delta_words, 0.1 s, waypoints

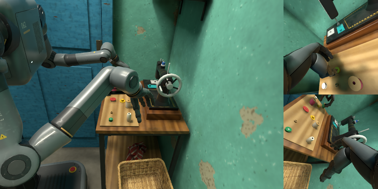R 45 414 567, 34 94 -8, 26 -1 97, 96, tips 17 -13 122, 29 106 123, 6 107 125, -18 107 121. L -78 471 998, 0 100 2, -91 1 -41, 37, tips 17 -20 124, 26 -74 125, 6 -74 125, -13 -40 67. Base. Camera 548, 5 50 86, 100 -10 0

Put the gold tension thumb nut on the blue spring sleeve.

R right 0 cw 1t500500500m500500500r500500500 L left 10 down 27 away 6 tipaway 0 close 1t500500500i500500500m500501499r500500500 B500500500
